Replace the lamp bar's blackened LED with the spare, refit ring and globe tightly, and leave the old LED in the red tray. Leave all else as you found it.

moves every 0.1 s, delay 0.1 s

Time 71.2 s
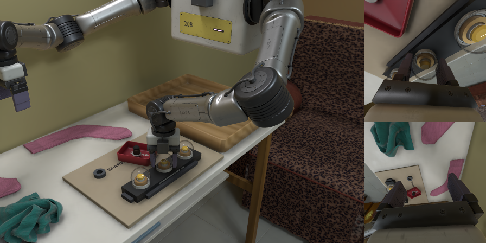C529 R385599462500600500424500565094e401572540 L486652468500600500599500488053e542573420

L499501501500557500500e484480499
L499501501500557500500
L499501501500557500500
L499501501500557500500
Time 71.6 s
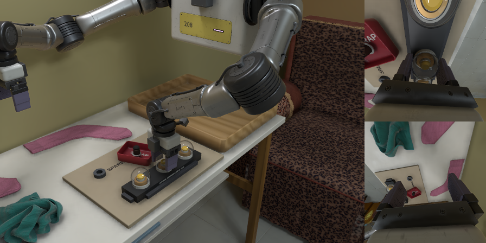C529 R385599462500600500424500565094e401572540 L486652468500600500560500420053e536565419

L499501501500554500500
L499501501500535500500e493492501
L499501501500514500500
hold
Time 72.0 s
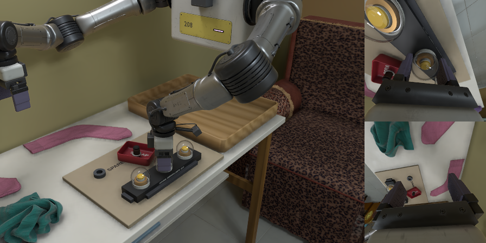C529 R385599462500600500424500565094e401572540 L486652468500600500504500400053e531559420

hold
L500500500
hold
hold
hold
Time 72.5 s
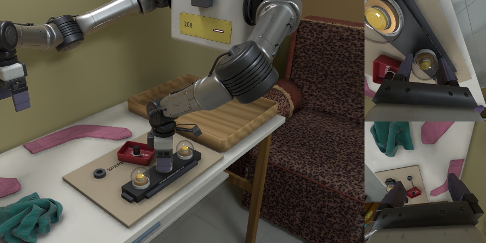C529 R385599463500600500424500565094e401572540 L486652468500600500503500400053e532559420

L499500500500500500510
hold
hold
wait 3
L501500500500499500500
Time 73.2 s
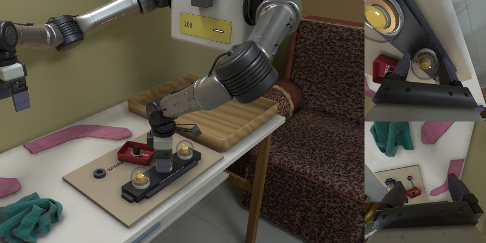C529 R385599463500600500424500565094e401572540 L486652468500600500503500400063e532559420

L501500501500482500500
L500501501500461500500
L500501501500448500500
L500501500500445500500
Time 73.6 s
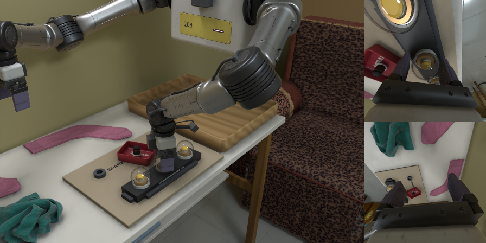C529 R385599463500600500424500565094e401572540 L486653469500600500538500407063e534562419

L500500500500444500500
L500500500500444500500
L500500500500444500500e513517501
L500500500500445500500
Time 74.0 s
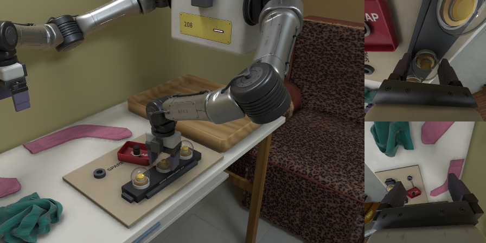C529 R385599463500600500424500565094e401572540 L486653469500600500593500463063e540571420

L500500500500445500500
L501500500500445500500
L501500500500444500500
L500500500500444500500e511517505
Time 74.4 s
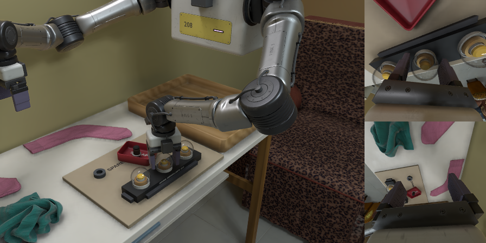C529 R385599463500600500424500565094e401572540 L486652469500600500592500540063e546579421

L500501500500444500500
L499501500500445500500
L500500500500445500500
L500500500500444500500
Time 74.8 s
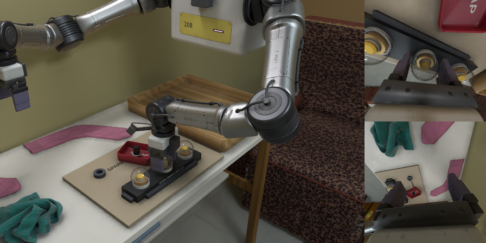C529 R385599463500600500424500565094e401572540 L486653469500600500536500593063e551586423

L500500500500445500500e510517509
L500500500500444500500
L500500500500444500500
L501501500500444500500
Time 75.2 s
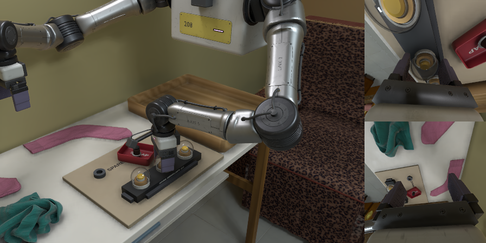C529 R385599463500600500424500565094e401572540 L486652468500600500458500591063e555594427

L501500500500445500500e508518512
L500500500500445500488
L499500500500444500500
L500500501500445500500e507518516
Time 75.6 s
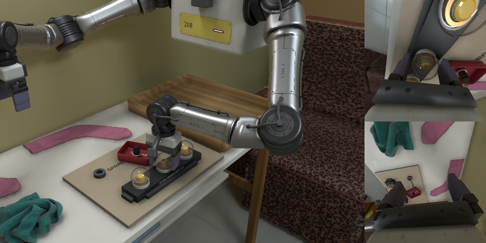C529 R385599463500600500424500565094e401572540 L486652468500600500406500534063e559602432

L500500501500462500500
hold
L500500500500497500500
hold
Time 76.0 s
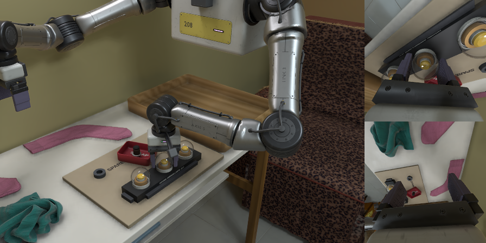C529 R385599463500600500424500565094e401572540 L486652469500600500401500490056e561607437

L500500500500500500495
hold
L500500500500502500500
L500500500500519500500
L500500500500540500500
L500500500500553500500
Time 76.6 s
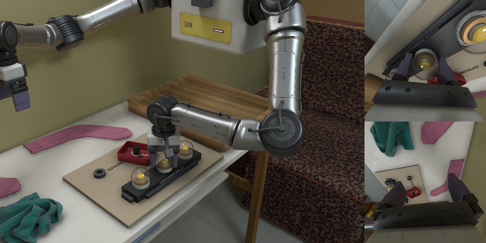C529 R385599463500600500424500565094e401572540 L486652469500600501400500508055e561606436

L499500500500556500500e490479483
L499500500500556500500
L499500500500556501500
L499500500500557501500
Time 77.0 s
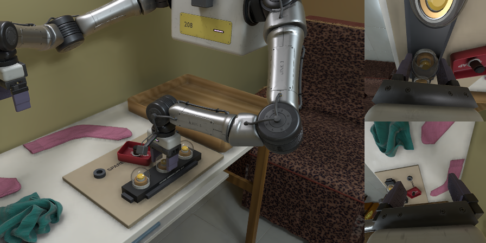C529 R385599462500600500424500565094e401572540 L486653469500600500436500577055e557598430

L499500500500557500500e489479488
L499500500500557500500
L499500501500557501500
L499500501500557501500
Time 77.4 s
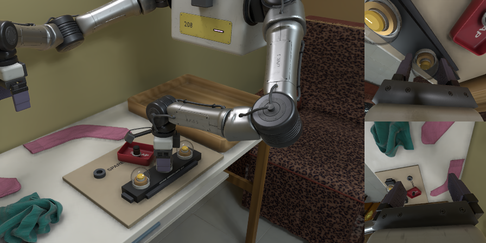C529 R385599462500600500424500565094e401572540 L486653468501600500512500599055e553590425

L499500501500557500500e487479492
L499500501500557500500
L499500501500557500500
L499500501500557500500
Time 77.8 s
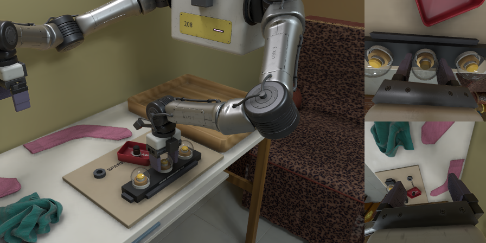C529 R385599462500600500424500565094e401572540 L486653468500600500581500559055e548582422

L499500501500556500500
L500500501500556500500e485479496
L500500501500557500500
L500500501500557500500
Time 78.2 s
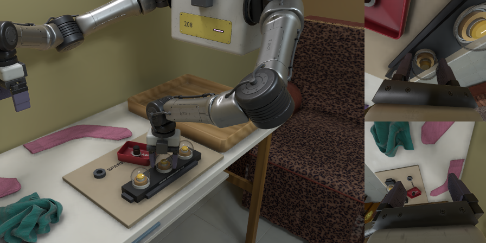C529 R385599462500600500424500565094e401572540 L486653468500600500598500482055e543574420

L500500502500557500500
L500500501500557500500
L500500501500557500500
L500500501500557500500
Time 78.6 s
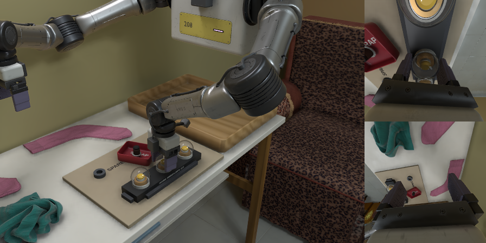C529 R385599462500600500424500565094e401572540 L486653468500600500555500416055e537566419

L500500501500557500500
L501500501500557500500e492490501
L501500501500555500510
L501500500500538500508
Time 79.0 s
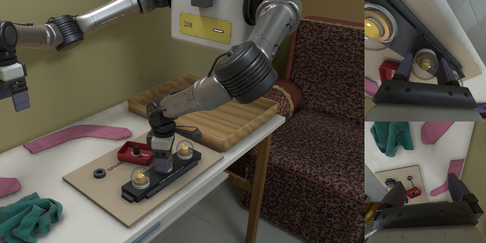C529 R385599463500600500424500565094e401572540 L486653469500600500476500403055e531560420

L500499500500517500500
hold
L500500500500500500500
hold
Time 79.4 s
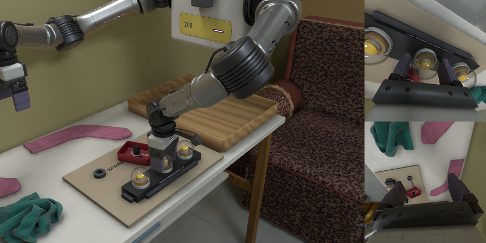C529 R385599463500600500424500565094e401572540 L486653469500600500453500412063e529557420

L500500500
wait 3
L500500500500479500500
L500500500500457500500
L501500500500446500500
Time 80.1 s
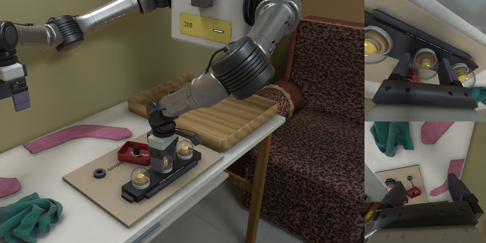C529 R385599463500600500424500565094e401572540 L486653469500600500455500411063e530558420

L500500500500447500500
L500500500500447500500
L500500500500446500500
L500500500500446500500
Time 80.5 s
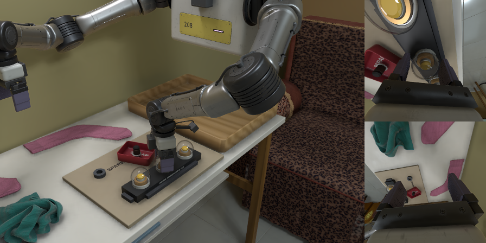C529 R385599463500600500424500565094e401572540 L486653469500600500537500407063e537566419

L500500500500446500500
L500500500500446500500
L500500500500446500500
L500500500500447500500
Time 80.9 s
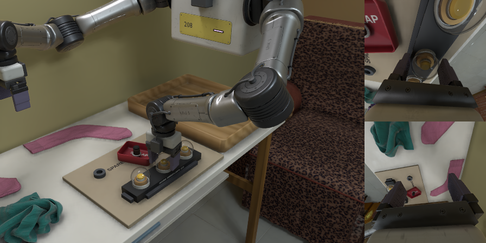C529 R385599463500600500424500565094e401572540 L486653469500600500592500460063e543575420

L500500500500447500500e510515504
L500501500500446500500
L500500500500446500488
L500500500500446500500
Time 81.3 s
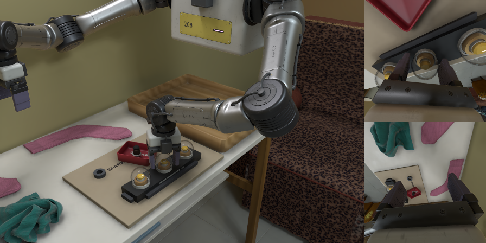C529 R385599463500600500424500565094e401572540 L486652469500600500594500535063e548582422

L500500500500450500500
L500501500500467500500
L500500500
hold
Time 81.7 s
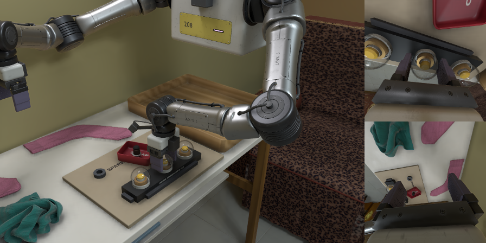C529 R385599463500600500424500565094e401572540 L486653469500600500553500585056e552589424

hold
hold
hold
L500500500500514500500
L500500500500528500500
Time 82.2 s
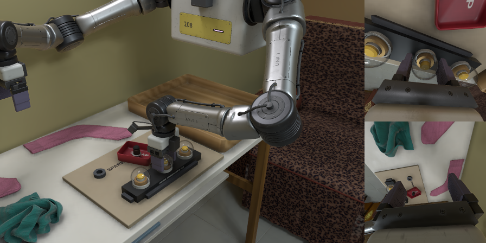C529 R385599463500600500424500565094e401572540 L486653469500600500553500585055e552589424

L500500500500535500500
L500500500500536500500e490485494
L500500500500536500500
L500500500500535500500
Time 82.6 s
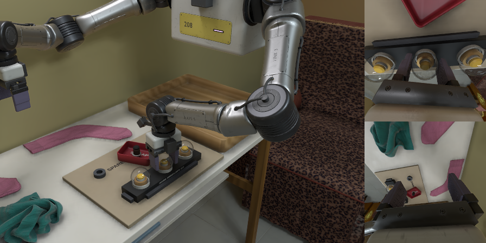C529 R385599463500600500424500565094e401572540 L486653469500600500587500549055e550584423

L500500500500535500500
L500500500500536500500
L500500500500536500500
L500500500500536500500
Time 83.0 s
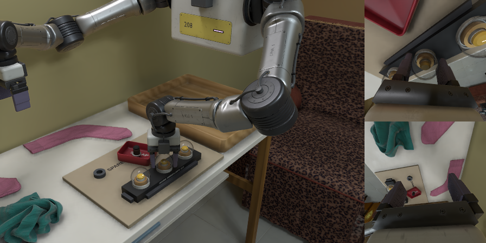C529 R385599463500600500424500565094e401572540 L486653469500600500600500500055e546579421

L500500500500535500500
L500500500500535500500
L500500500500535500500e489485498
L500500500500536500500
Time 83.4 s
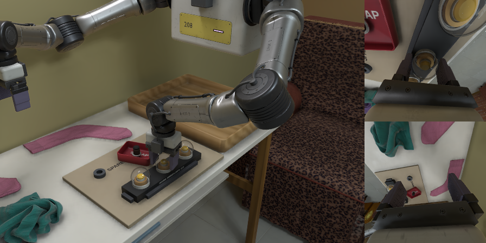C529 R385599463500600500424500565094e401572540 L486653469500600500588500452055e543575420

L500500500500536500500
L500500500500535500500
L500500500500535500500
L500500500500533500500
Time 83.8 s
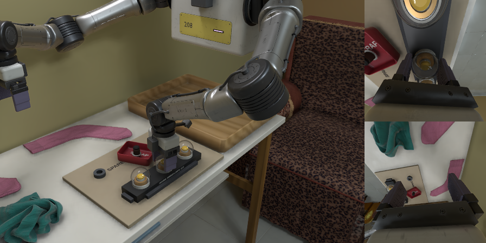C529 R385599463500600500424500565094e401572540 L486653469500600500553500415055e539569419

L500500500500522500500
hold
L500500500500500500500
hold
